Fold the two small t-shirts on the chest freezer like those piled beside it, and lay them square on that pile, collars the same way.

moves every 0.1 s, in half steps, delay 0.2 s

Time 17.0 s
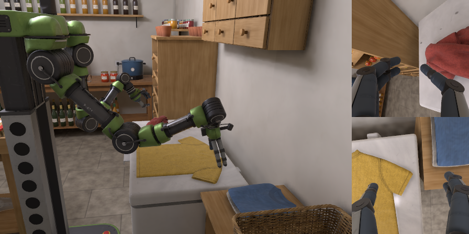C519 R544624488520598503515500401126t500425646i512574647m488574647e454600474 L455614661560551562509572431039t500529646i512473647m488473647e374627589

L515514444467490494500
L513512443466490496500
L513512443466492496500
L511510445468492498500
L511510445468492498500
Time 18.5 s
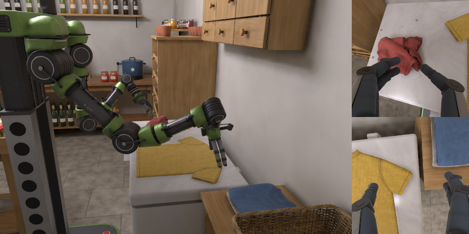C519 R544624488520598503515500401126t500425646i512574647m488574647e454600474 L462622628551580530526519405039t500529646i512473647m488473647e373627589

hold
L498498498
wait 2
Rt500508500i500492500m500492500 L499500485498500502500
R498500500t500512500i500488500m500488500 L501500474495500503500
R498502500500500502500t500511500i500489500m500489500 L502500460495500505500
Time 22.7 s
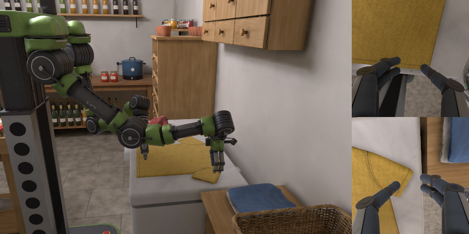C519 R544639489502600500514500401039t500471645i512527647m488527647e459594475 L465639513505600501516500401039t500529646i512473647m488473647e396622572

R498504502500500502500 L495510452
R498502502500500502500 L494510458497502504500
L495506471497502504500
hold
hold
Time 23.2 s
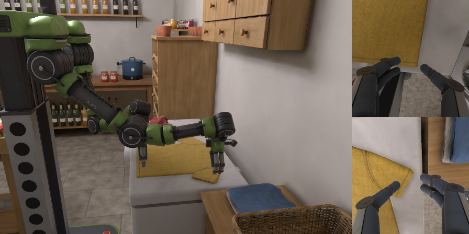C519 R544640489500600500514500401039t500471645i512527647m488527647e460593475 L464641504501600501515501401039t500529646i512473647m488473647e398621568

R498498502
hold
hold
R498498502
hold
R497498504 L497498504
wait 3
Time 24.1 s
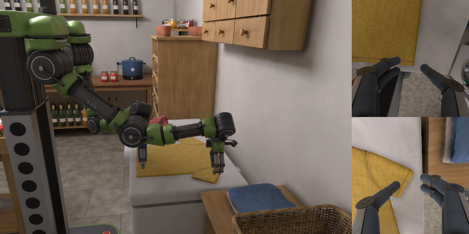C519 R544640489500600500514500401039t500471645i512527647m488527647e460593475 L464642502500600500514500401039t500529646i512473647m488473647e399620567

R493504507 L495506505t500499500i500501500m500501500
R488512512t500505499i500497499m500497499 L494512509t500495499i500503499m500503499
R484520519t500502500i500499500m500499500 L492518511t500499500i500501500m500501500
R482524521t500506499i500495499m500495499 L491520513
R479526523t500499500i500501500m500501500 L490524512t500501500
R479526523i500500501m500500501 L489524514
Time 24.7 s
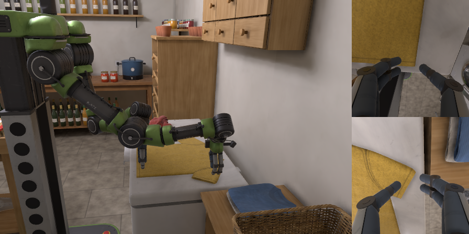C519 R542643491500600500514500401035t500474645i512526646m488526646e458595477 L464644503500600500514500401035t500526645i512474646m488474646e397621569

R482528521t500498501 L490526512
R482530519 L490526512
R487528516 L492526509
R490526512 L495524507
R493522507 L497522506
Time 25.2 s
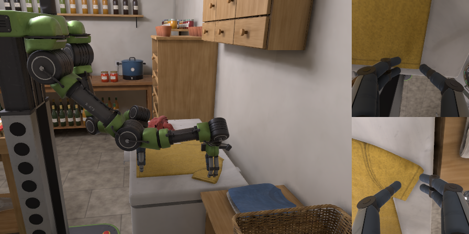C519 R539648495500600500514500401036t500473645i512526647m488526647e455599478 L462649505500600500514500401036t500527645i512474647m488474647e395622571

R495520503 L497520504
R496518501 L498518502
R498514502 L498516500
R498512500 L498512500
R498508500 L498510502
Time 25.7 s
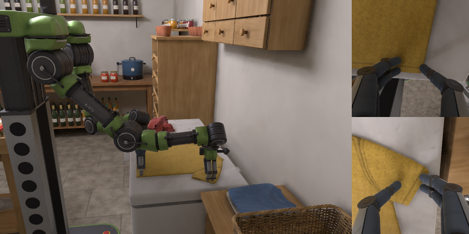C519 R538653496500600500514500401036t500473646i512526647m488526647e454600479 L462653506500600500514500401036t500527645i512474647m488474647e393623573

R498506502 L498508502
R498506502 L498506502
Ri500501500
hold
Ri500501500
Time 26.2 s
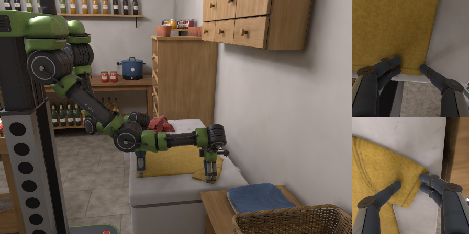C519 R538655496500600500514500401035t500473646i512525647m488526647e454600479 L462655506500600500514500401036t500527645i512474646m488474646e392623573

Rt500499500
Ri500501500m500501499
hold
R498502502t500504500i500496500m500495500 Lt500496500i500505500m500504500
R497500506m500496500 L497502506
R497500507t500504500i500496500m500496500 L497500507t500496500m500504500
R496500509t500504500i500496500m500495500 L496500509t500496500i500504500m500504500
R496500509t500504500i500496500 L496500509t500496500i500504500m500504500
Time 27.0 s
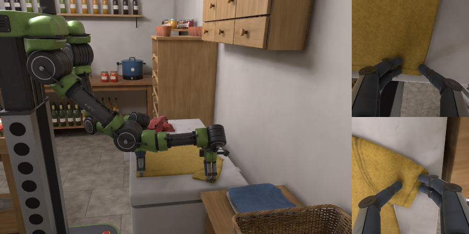C519 R538655497500600500514500401030t500476645i512523646m488523647e454600479 L462655506500600500514500401030t500524645i512477646m488477646e392623573

R496500511t500504500i500496500m500495500 L496500511t500496500i500504500m500504500
R496500511t500504500i500496500m500495500 L496500511t500496500i500504500m500504500
R496500511t500504500i500496500m500495500 L498500512t500496501i500504501m500503501
R496500511t500504500i500496500m500495500 L498500512t500496501i500503501m500503501
R496500511t500504500i500496500m500495500 L498500512t500495500i500504501m500504501
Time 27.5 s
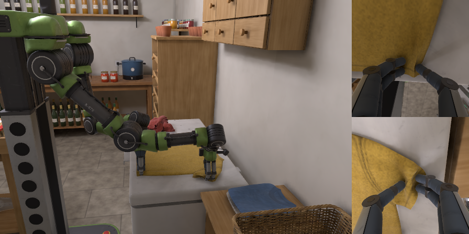C519 R538655499500600500514500401017t500483645i512517646m488516647e454600480 L461655508500600500514500401017t500518645i512484646m488483646e391624574

Rt500504501i500496501m500495500 Lt500494499i500505500m500504500
R497500506t500503501i500496501m500495500 Lt500494499i500505500m500505500
Rt500504500i500496500m500495500 L497502504t500495500i500505500m500505500
Rt500505500i500495500m500495500 Lt500495500i500505500m500505500
Rt500505500i500495500m500495500 Lt500495500i500505500m500505500
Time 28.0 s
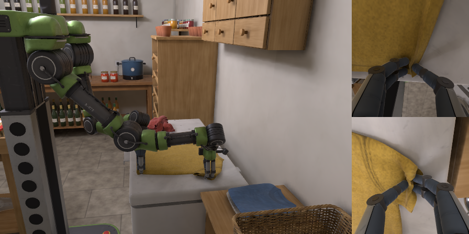C519 R538655500500600500514500401005t500488645i512512647m488509647e453600480 L461655509500600500514500401004t500511645i512490647m488489647e391624575

Rt500505500i500495500m500494500 Lt500494500i500506500m500505500
Rt500505500i500495500m500494500 Lt500494500i500506500m500505500
Rt500501500i500494500m500493499 Lt500499499i500507499m500506499
Rt500501499i500493499 Li500502499m500507499
Rt500504499i500497499m500495498 Lt500486494i500511495m500509496
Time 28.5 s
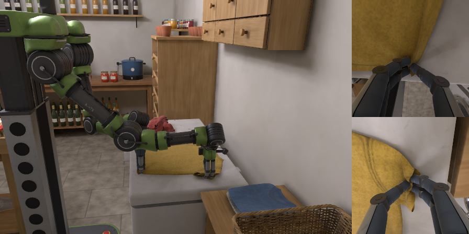C519 R538655500500600500514500401000t500491647i512507648m488506649e453600480 L461655509500600500514500401000t500508647i512493648m488494648e391624575

Rt500515494i500491495m500488494 Lt500476487i500518490m500516491
Rt500524487i500483491m500480489 Lt500468481i500524487m500522487
Rt500530481i500477487m500474485 Lt500470481
R497492504498500500500 L499498504498500500500
R496476509494500497500 L499494504496500499500t500471482
R495464515493500497500 L499490506492500498500
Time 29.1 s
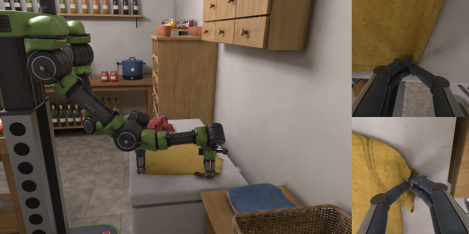C519 R538655500500600500514500401000t500492646i512505647m488505648e453600480 L461655509500600499514499401000t500506646i512495647m488495647e391624575

R494456519493500497500 L497488507490500498500
R494454523491500494500 L494486509490500498500
R493452527491500494500 L496486509490500498500
R492452531491500494500 L496486509488500498500
R493452535491500494500 L498488510486500497500
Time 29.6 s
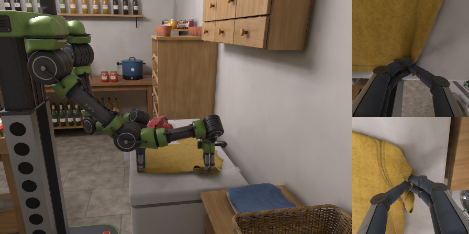C519 R537647504503600494514494401000t500492646i512505647m488505648e452602483 L461653510501600493514493401000t500506646i512495647m488495647e389624577

R492454539489500494500 L498488512486500497500
R492454543489500494500 L496488511486500497500
R491456549487500493500 L495488513486500497500
R490458553487500493500 L495488515486500497500
R489464557487498493500 L495490515484500497500
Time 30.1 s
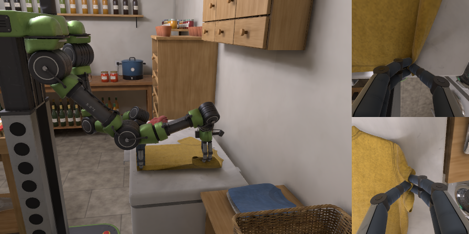C519 R536638511507599487514486402000t500493646i512505647m488505648e451602488 L461651512502599484514484402000t500506646i512495647m488495647e386625580

R489468559487498493500 L497492518484500499500
R488474561487498493500 L497494518484500499500
R488482563487500491500 L497496518484500499500i500523487
R488490563487500491500 L495496517484500497500
R488496563487498491500 L495496517484500497500
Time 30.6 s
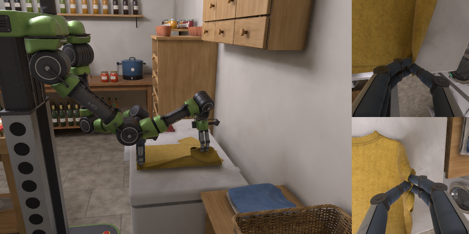C519 R534632523512597478514476404000t500493646i512505647m488505648e450601496 L460649515503596473514473405000t500506645i512495647m488495647e382626583

R491500547491498494500 L496498511488500498500
R493500527
R496500509 L498500502
hold
hold
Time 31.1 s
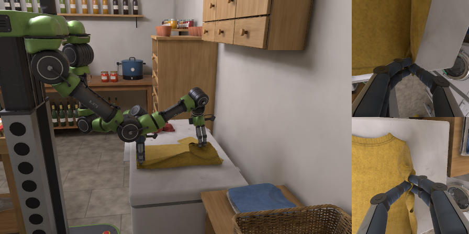C519 R533632532516595472513470406000t500493646i512505647m488505648e449600501 L460649518505594466513465407000t500506645i512495647m488495647e378626585

hold
hold
hold
L498500500
L498502498
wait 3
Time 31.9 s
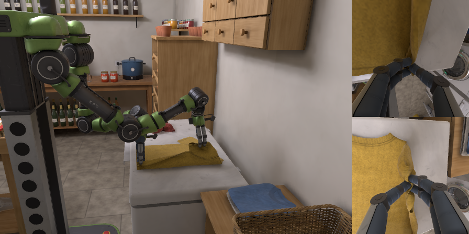C519 R533632532516595472514470406000t500493646i512505647m488505648e449600501 L460649517505594466514466407000t500506645i512495647m488495647e378626585

R494504519496500497500 L497500506494500499500
R491512539491500494500 L496500511490500498500
R490520553489498494500 L495502515486500497500
R489524555487498493500 L495502515484500497500
R490530553487498493500 L495506513484500497500
R491534549487498493500 L495508513486500497500
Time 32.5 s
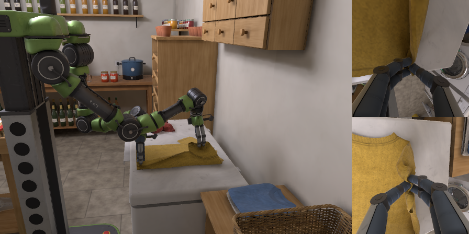C519 R532634536518593469513467407000t500493646i512505647m488505648e448600504 L460649519506592462513462409000t500506645i512495647m488495647e376626586

R492538543489498492500 L496508511486500497500
R492538539491498492500 L498508512486500497500
R491540535491498494500 L496508509486500499500
R492540531491498494500 L498508508488500500500
R493538527491498494500 L497508506488500498500
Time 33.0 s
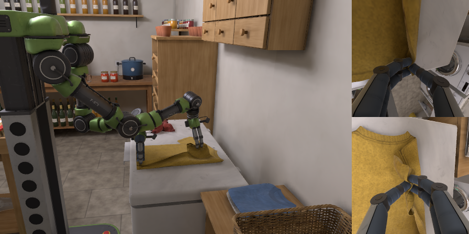C519 R530642547523589461513457410000t500493646i512505647m488505648e445600511 L459651521507587452512451414000t500506645i512495647m488495647e371627588

R494538523491498494500 L497508506490500498500
R494536519493498495500 L497508506490500498500
R495532515494498497500 L497506504492500498500
R496522509496498497500 L498504502494500499500
hold
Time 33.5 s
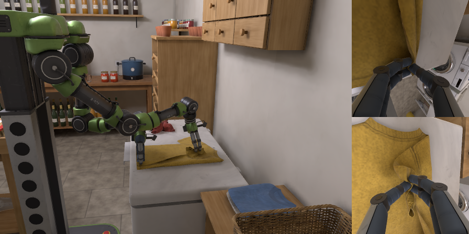C519 R530650552527586455512451414000t500493646i512505647m488505648e444599515 L459652523508583445512444418000t500506645i512495647m488495647e369627589

hold
hold
hold
hold
hold
hold
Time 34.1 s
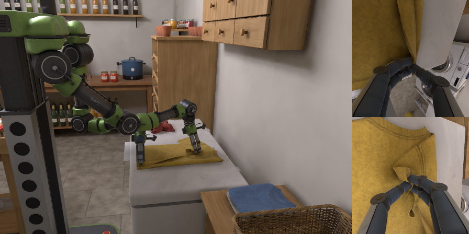C519 R529652553528585455512450414000t500493646i512505647m488505648e444599515 L459653523508582443512443419000t500506645i512495647m488495647e369626589

R500498498 L498498498
R501498496
hold
R498500498
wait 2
R498498502504500501500t500525485i500482490m500478488 L498498500506500501500t500476485i500519489m500518489
R498498502507502503500t500508494i500497496m500495495 L498498502510500502500t500493494i500504496m500503496
R497496504511502504500t500488499i500514499m500514498 L497498504516500503500t500513499i500486499m500486499
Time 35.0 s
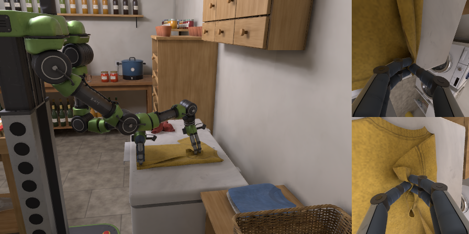C519 R529652553527585455512450414000t500493646i512505647m488505648e444599515 L459653523508582444512443419000t500506645i512495647m488495647e369626589

R499496504515502505500t500480500i500520500m500519498 L497498506522500502500t500519500i500480500m500480500
R499498506519502506500t500477502i500522501m500522500 L497496506526500503500t500524502i500478501m500478501
R499498506521502508500t500487501i500513501m500514500 L497496507528500503500t500514501i500487501m500487501
R497498507521502508500t500496500i500505500m500505500 L498496508528500503500t500505500i500495500m500495500
R497498507523502508500 L498496508528500503500
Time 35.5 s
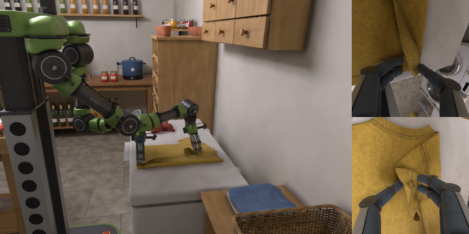C519 R529652554524590463513459410033t500474645i512524646m488524646e445599514 L459653524507589455513454412033t500525645i512476647m488476646e371627589

R497498507521502506500t500501500i500499500 L498496508528500503500t500499500i500501500
R499496506521502506500 L497496507526500505500
R498496508517500505500 L497496506524500505500
R499498506515500505500 L497496504518500503500m500501500
R497498504 L498498502512500500500
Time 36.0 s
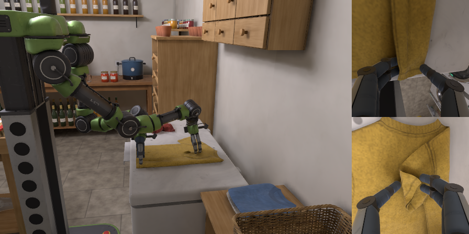C519 R529652557518596477514475404037t500473645i512526647m488526646e446600510 L459652527504597474514474404036t500527645i512474647m488473646e376626587

hold
hold
hold
hold
R497502506502500502500 L497498507502500500500
R495504513503502505500 L495498513504500501500
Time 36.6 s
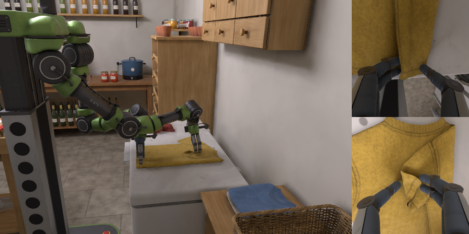C519 R529652557517597481514479403036t500473645i512526647m488526646e446600509 L458652527503598479514479403036t500527645i512474647m488474646e377626586

R496504522507502505500 L494498523
R495502526509502508500 L493500527506500501500
R494502529509500508500 L494498533506500501500
R496502534509500506500 L493498535508500502500
R494500540507500503500 L493496537508500502500
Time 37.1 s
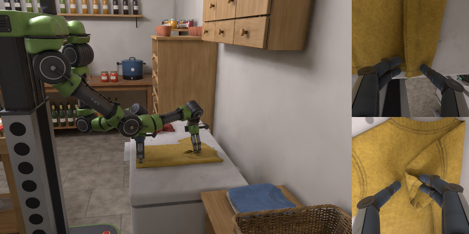C519 R528653561512598485514484402036t500473645i512526647m488526646e448598511 L458652531503598482514482403036t500527645i512474647m488474646e376626587

R496500544507500503500 L493496537508500500500
R495498546506500501500 L492492539507500497500
R497498546506500501500 L494488540507500495500
R496498542506500499500 L495484538507498495500
R495496536 L495480536505498495500
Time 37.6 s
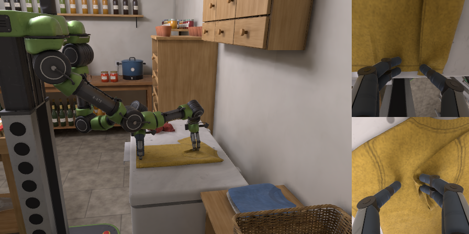C519 R528653571510599490514488402036t500473645i512526647m488526646e450594515 L457651540503599487514487402036t500527645i512474647m488474646e374627588

R494488531505500497500 L494476533505498495500
R491480527503500494500 L496474532505500495500
R490472522503500494500 L496474530505500495500
R489468516501500494500 L497476526505500495500
R490466510501500494500 L498478522505500495500
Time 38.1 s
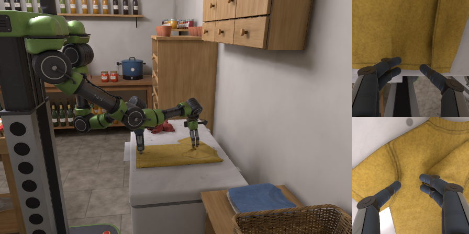C519 R527651577512599493514491401036t500473645i512526647m488526646e449593517 L456647547507599490514489402036t500527645i512474647m488474646e372627588

R490470508 L497480518
R493478505 L498486512
hold
hold
hold
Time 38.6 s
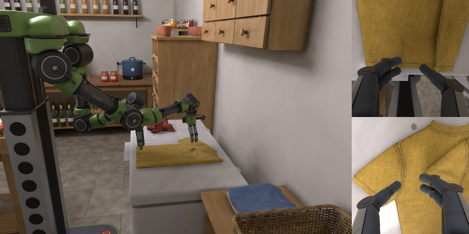C519 R526646579515599493514491401036t500473645i512526647m488526646e448594518 L456643551509599492514491401036t500527645i512474647m488474646e372627588

L498498498
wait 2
R498496489t500495500i500505500m500504500 L498496512501500496500t500505500i500495500m500495500
R500494480502500498500t500493500i500507500m500507500 L497494528503498494500t500507500i500493500m500493500
R498492469 L494494540503498494500
R497490463504500501500 L495494546505500495500i500496500
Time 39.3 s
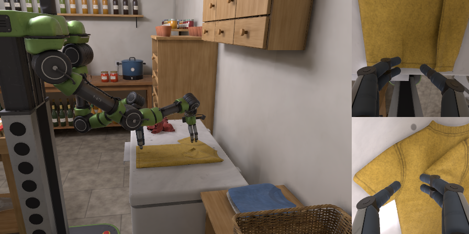C519 R526645579515599493514491401040t500471645i512528647m488528646e448594518 L456643552510599493514491401040t500529645i512472647m488472646e372627588

R497488461 L497494550505500493500
R496488458504498501500 L498494555505500493500
R494488458 L501492557506498491500
R490488455504500501500 L503492560506500491500
R486488455504500501500 L505492560506500491500
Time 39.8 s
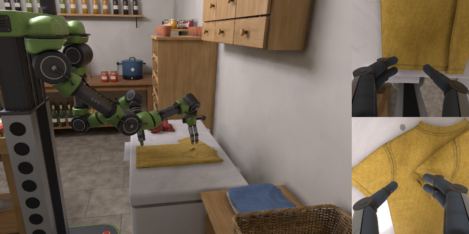C519 R525643571515599496515494401050t500466645i512533647m488533646e445599512 L456642563516599496514494401049t500534645i512467647m488467646e368626588

R484486454504500501500 L506492562506500491500
R482488454504500501500 L508492563506498489500
R480486455504500501500 L510492563508498489500
R476488457504500501500 L514492564508498489500
R473488458504500501500 L517492562508500489500
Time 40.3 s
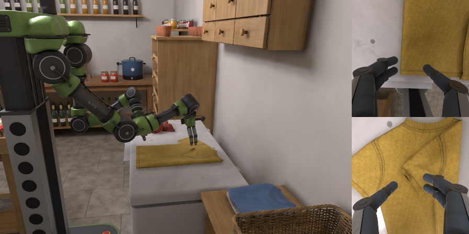C519 R522641562514599499515497401050t500466645i512533647m488533646e442605506 L458640576523597500514496401049t500534645i512467647m488467646e366626588

R469490461504500501500 L521494561506500491500
R464490465504500501500 L527494562505500493500
R452490464 L543494565
R438490464 L559494566502500500500
R421490465 L575494567502500502500
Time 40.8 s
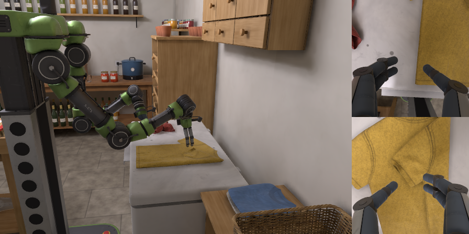C519 R517639555514599502514500401050t500466645i512533647m488533646e438609502 L462639588528596503514499401049t500534645i512467647m488467646e369626587

R409490466 L587494567501498504500
R398492468 L596492563
R393492472 L599492556499500504500
R397494476 L598494543499500504500
R399496483 L592496532499500504500
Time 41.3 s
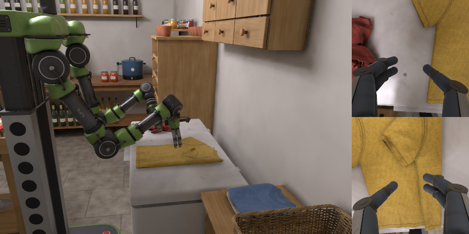C519 R498637547515599502514500401050t500466645i512533647m488533646e422619495 L481638603526597504515500401049t500534645i512467647m488467646e391624594

R405502496499500504500 L586498518501500506500
R406504513499500506500 L582500506500500510500
R407510531498500508500 L580504497500500512500
R406514545498500508500 L579508491498500512500
R408518558498500508500 L576512488498500512500
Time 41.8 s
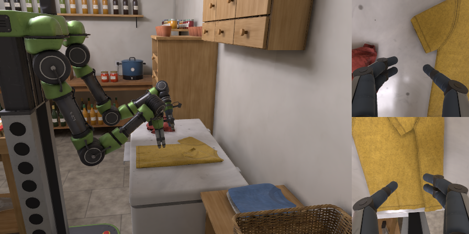C519 R480637547513599502514500401050t500466645i512533647m488533646e410623491 L498638607521598503515500401049t500534645i512467647m488467646e406620599

R410520566501500506500 L570514485498500512500
R416522567501500506500 L564516484500500512500
R424524567501500506500 L558518487500500512500
R436524559499500506500 L549520489498500510500
R447524551499500506500 L539520489498500510500
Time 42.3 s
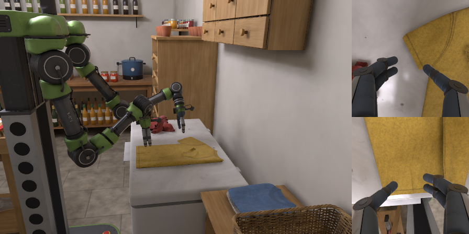C519 R461642561508600501514500401050t500466645i512533647m488533646e401625491 L514642605510599502515500401049t500534645i512467647m488467646e425610601

R462522542501498506500 L528518493498500510500
R472522531501500506500 L521516496498500508500
R481520523 L515518499499500506500
R484520517499500504500 L511518498
R490520512 L506520499500500502500
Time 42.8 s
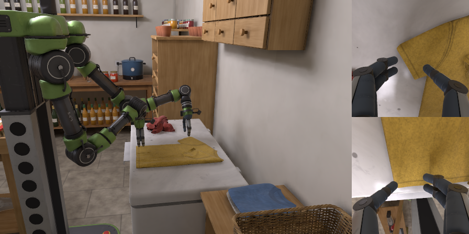C519 R453647569504600500515500401050t500466645i512533647m488533646e400625492 L520646603503600500515500401049t500534645i512467647m488467646e432604602

R490520510 L506520499500500502500
R492520509502500502500 L504520499
R493520507 L502518498500500502500
R495518505501500504500 L500518498
R498516502 L500514498502500502500
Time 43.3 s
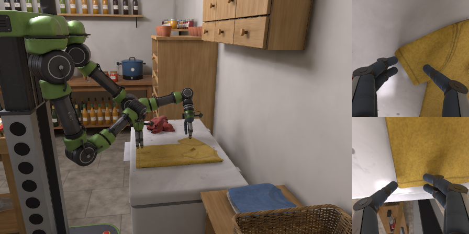C519 R451651572502600500515500401050t500466645i512533647m488533646e400625492 L522651603501600500515500401049t500534645i512467647m488467646e434602602

R498512502 L498510500
R498506500
L498500500500500500500
hold
L498498498
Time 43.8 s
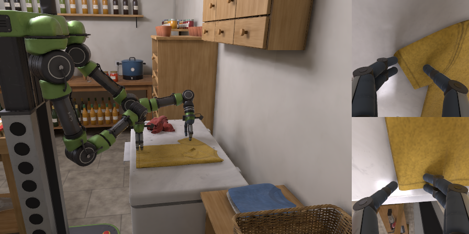C519 R451654572500600500515500401050t500466645i512533647m488533646e399625492 L522653604500600500515500401049t500534645i512467647m488467646e435602602

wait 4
L498496498
hold
hold
R499506496t500505500i500495500m500496500 L499508496t500495500i500505500m500505500
R499512494 L499518494
R500512492t500505500i500495500m500496500 L500518490i500505500
R500508490t500505500i500495500m500496500 L500510490t500495500i500505500m500505500
R500504490t500505500i500495500m500496500 L500502490i500505500m500505500
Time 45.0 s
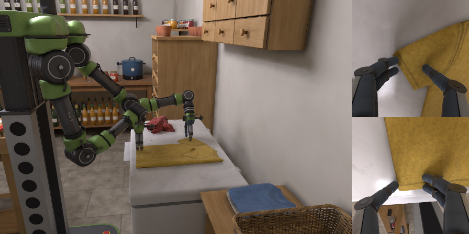C519 R451655572500600500515500401044t500469645i512530647m488531646e399625492 L522654603500600500515500401043t500531645i512470647m488470646e435602602

R500502490t500505500i500495500m500496500 L500500490t500496500i500505500
R500502490t500505500i500495500m500496500 L500500490t500496500i500505500m500505500
R500502490t500505500i500495500m500496501 L500500490t500496500i500505500m500505500
R500502490t500505500i500496500m500496501 L500500492t500496500i500505500
R500502490t500505500i500496500m500496500 L498500491t500496500i500505500m500505500
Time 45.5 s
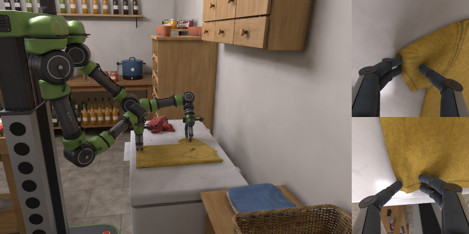C519 R451655570500600500515500401031t500476645i512524646m488525646e399625491 L523655601500600500515500401031t500525645i512477647m488476646e435602601

R500502490t500505500i500496500m500496500 L498500491t500496500i500505500m500504500
R500502490t500505500i500496500m500496500 L500500490t500496500i500505500m500505500
R500502490t500505500i500496501m500496501 L500498490t500496500i500504500m500505500
R500502490t500505500i500496501m500497501 L500498490t500496500i500504500m500505500
R500502492t500505500i500496501m500496501 Li500504500m500505500
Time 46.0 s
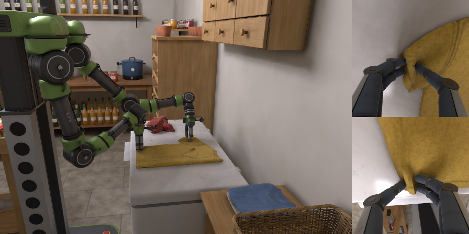C519 R451655568500600500515500401016t500484645i512517646m488518646e398625490 L523655599500600500515500401016t500518645i512484646m488484646e435602600

Rt500505500i500495500m500496500 Lt500496500i500504500m500505500
Rt500505500i500495500m500496500 Li500504500m500505500
Rt500505500i500495500m500496500 Lt500496500i500504500m500505500
Rt500506499i500495500m500496500 Li500504500m500505500
Rt500506499i500495500m500496500 Lt500496500i500504500m500505500
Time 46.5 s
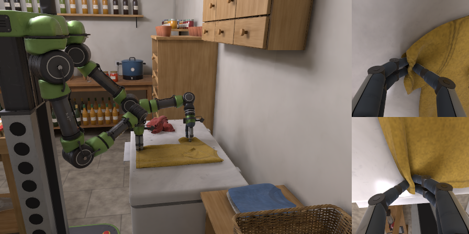C519 R451655567500600500515500401004t500490646i512511646m488512646e398625489 L523655598500600500515500401006t500513645i512489646m488490647e435602600

Rt500505499i500494500m500495500 L498500500t500496500i500505500m500506499
Rt500502499i500499499 Lt500496500i500505500m500506499
Rm500494500 Lt500495500i500505500
Rm500494499 Lt500499500i500506500
Rt500504498i500498499m500498499 Lt500493497i500506497m500506497
